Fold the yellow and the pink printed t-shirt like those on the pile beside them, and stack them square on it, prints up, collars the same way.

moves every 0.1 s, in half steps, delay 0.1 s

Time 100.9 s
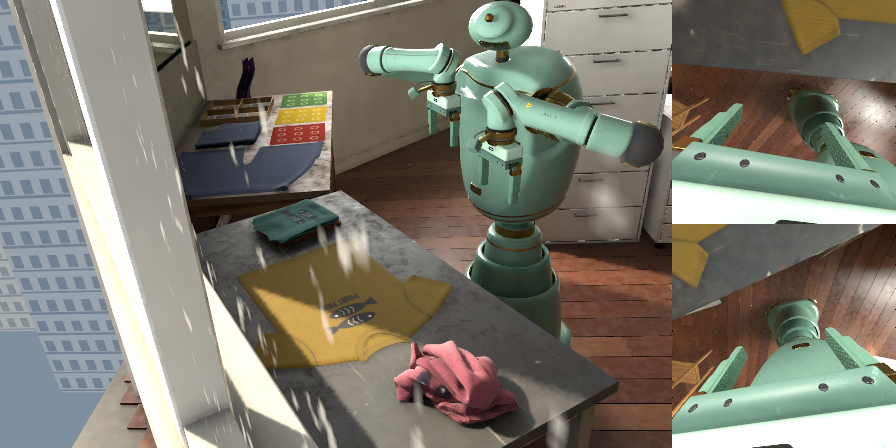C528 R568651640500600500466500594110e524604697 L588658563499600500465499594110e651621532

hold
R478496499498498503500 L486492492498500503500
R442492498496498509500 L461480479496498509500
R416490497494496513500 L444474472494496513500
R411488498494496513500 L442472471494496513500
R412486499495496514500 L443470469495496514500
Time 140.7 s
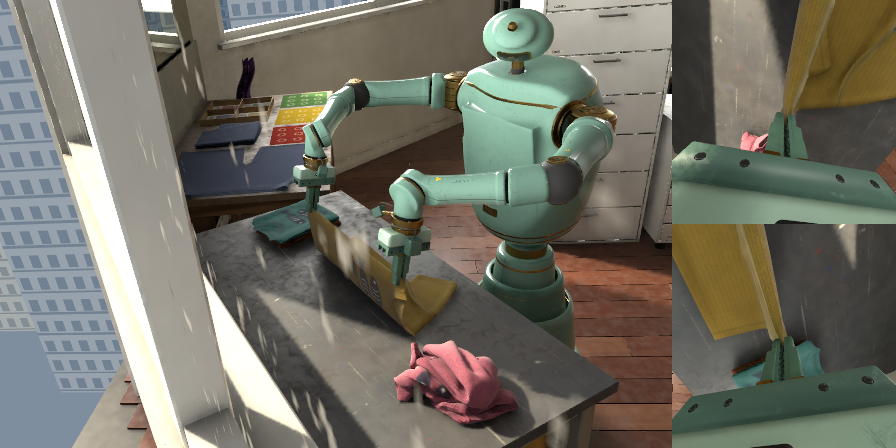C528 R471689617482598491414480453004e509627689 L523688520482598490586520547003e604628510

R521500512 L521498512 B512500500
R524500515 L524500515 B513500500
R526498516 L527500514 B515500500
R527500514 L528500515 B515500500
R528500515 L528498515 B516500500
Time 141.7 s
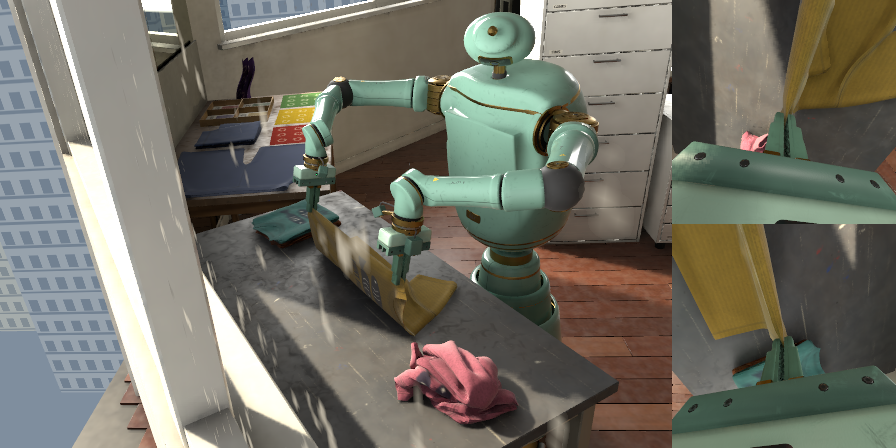C528 R471689617482598490414480453004e497625693 L523688520482598490586521547003e600625498

R528500515 L528498515 B516500500
R527500514 L528498515 B515500500
R525500513 L525500513 B514500500
R524498515 L524500512 B513500500
R522498513 L521498512 B512500500
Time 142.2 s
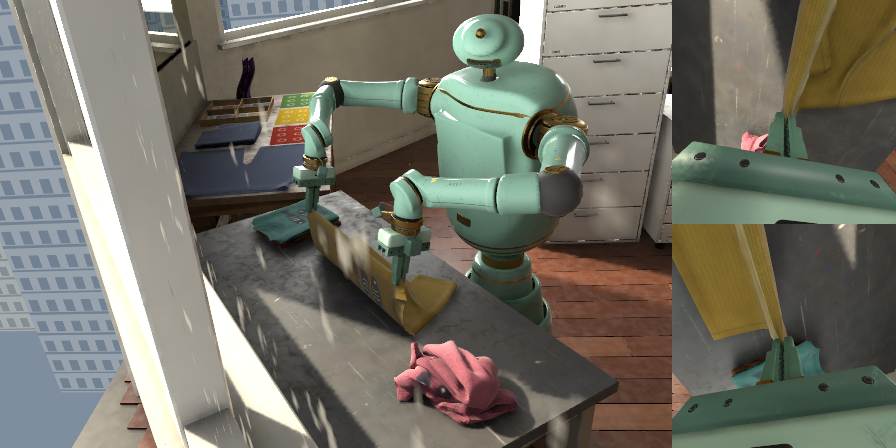C528 R470689617482598490414480453004e490625694 L523688520482598490586520547003e597625492

R519500511 L521498512 B511500500
R516500509 L517498510 B509500500
R514500508 L514498508 B508500500
R514498508 L513498506 B507500500
R508498506 L509500504 B505500500
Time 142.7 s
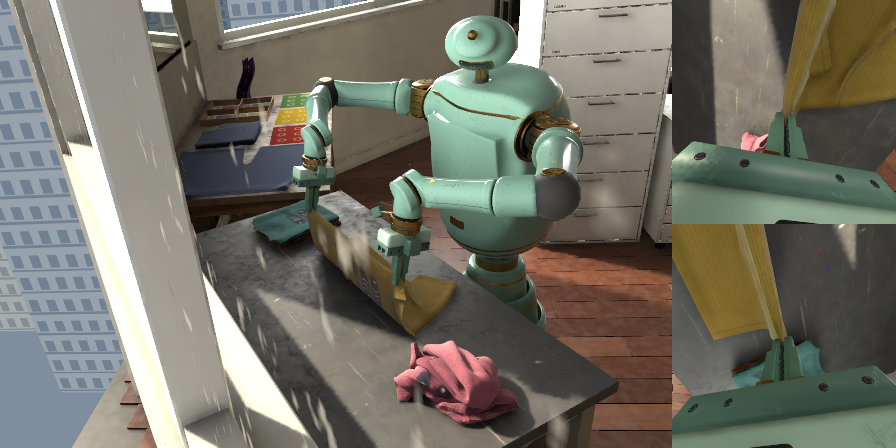C528 R470689617482598490414480453004e487625694 L523688520482598490586520547003e595624488

R505498503
Re501492498 L503498502
hold
hold
hold
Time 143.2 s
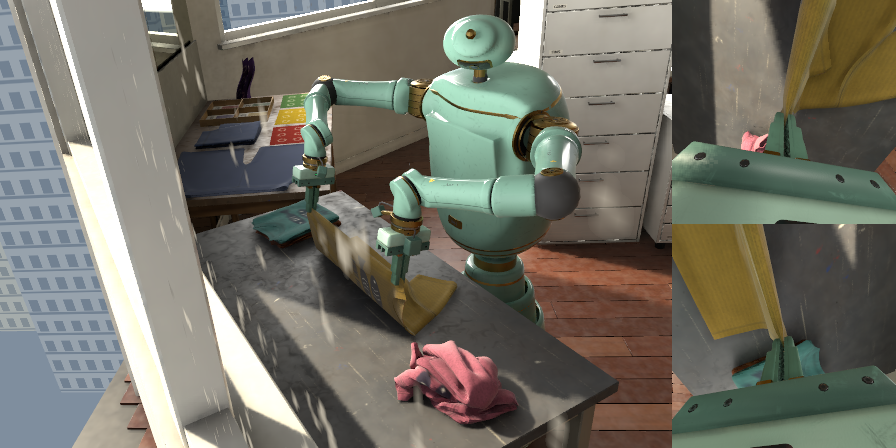C528 R470689617482598490414480453004e486624694 L523688520482598490586520547003e594624488

hold
hold
hold
hold
hold
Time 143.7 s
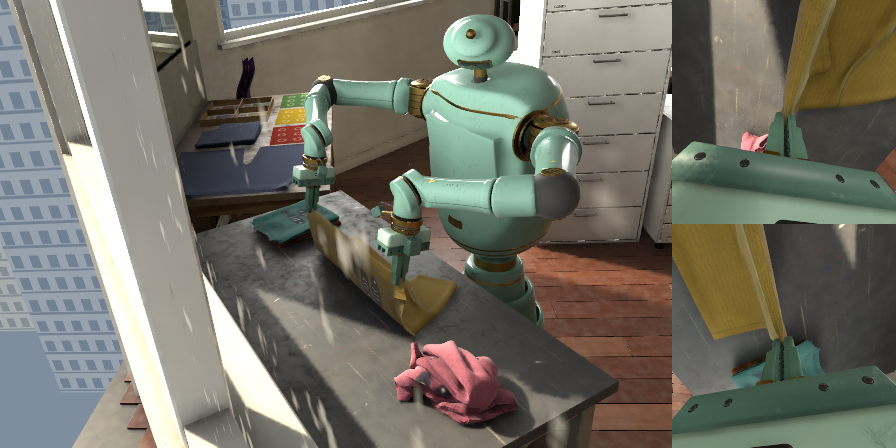C528 R470689617482598490414480453004e486624694 L523688520482598490586520547003e594624488

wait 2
R492510494502500497500 L492510497502500497500
R483522490505500493500 L483522490503500492500
R478528487503500492500 L478528487503500492500
R478526489503500492500 L479526488505500493500
R481524489503500492500 L480524491505500493500
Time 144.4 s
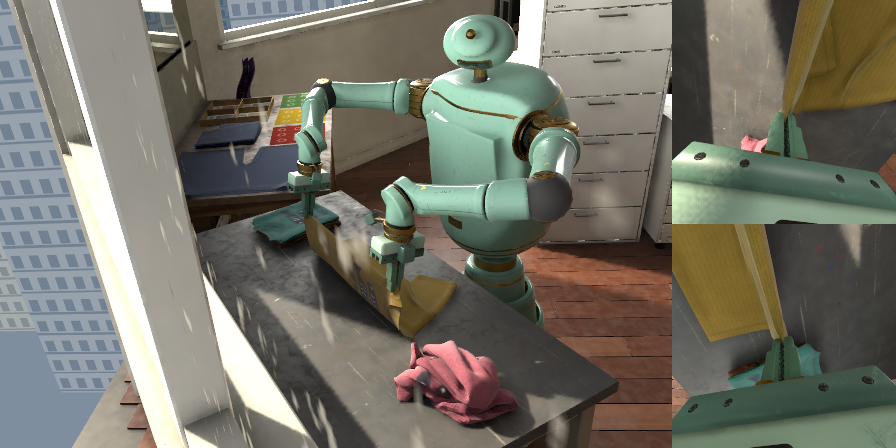C528 R467693615487599493413485453004e485626690 L520692518487599492587515547003e591626489

R479526488505500493500 L479524488505500493500
R476526488505500493500 L479526488503500492500
R478526489503500492500 L479526488503500492500
R478524489503500492500 L481526489503500492500
R479526488505500493500 L480524491505500493500
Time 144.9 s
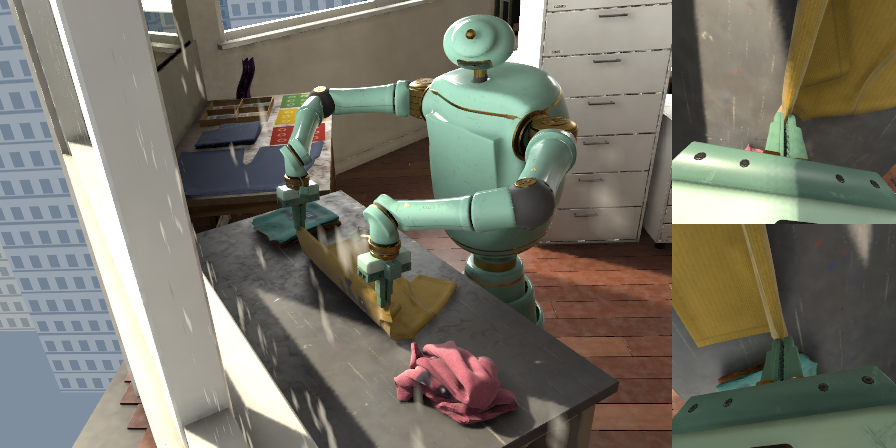C528 R461701612494600497412493452004e483630683 L514700515494600496588507547003e584630492

R479524488505500493500 L479526488505500493500
R479526488503500492500 L479526488505500493500
R481526489503502492500 L481526489504500491500
R483528490506502492490 L483526490505500489500
R483526490507500490500 L483528490505500489500
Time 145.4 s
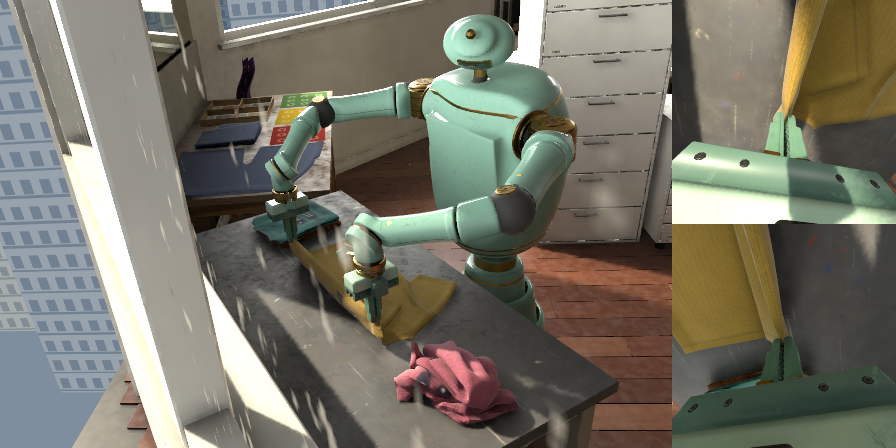C528 R455708609502600501412502453004e482634673 L508707512502600501588498548003e576635496

R483528490505498489500 L483528490505500489500
R480528491505500489500 L483528490505500489500
R480528491505500489500 L481526492505500489500
R481526489507500490500 L483526490505500489500
R483526490507500490500 L483526490504500491500
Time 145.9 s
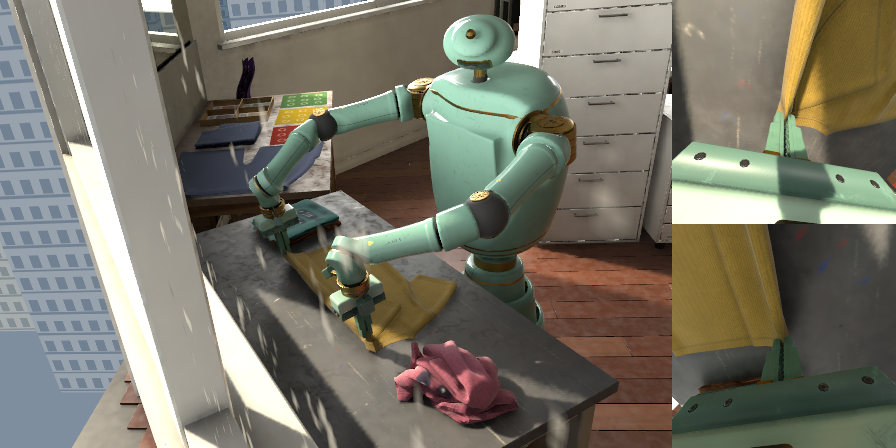C528 R450716606513599506413514453003e483641660 L503715509513599507587485547003e566641505

R490516493 L489516495502500494500
hold
L502498501
hold
hold
